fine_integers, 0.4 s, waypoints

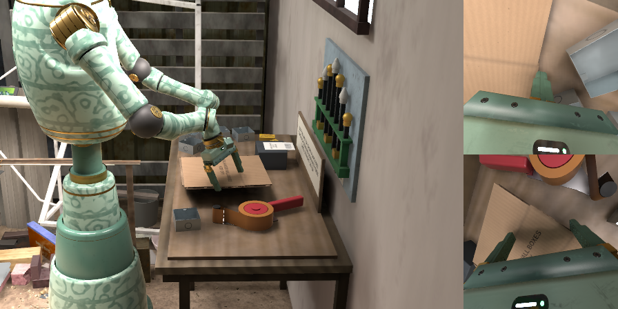R 466 -150 907, 36 -8 -93, -68 -70 -21, 110. L 429 256 825, 0 -15 -99, -2 99 -15, 0. Base. Camera 269 -1847 1693, 11 92 -38, 99 -11 2
46582,-15004,90678,-27756,11848,-5713,11000,42890,25605,82526,-385,31301,-2413,0,0,0,0

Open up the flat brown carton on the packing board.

46631,-14064,92141,-27620,11942,-5419,11000,42888,25377,82574,-380,31198,-3138,0,-9,-16,-4
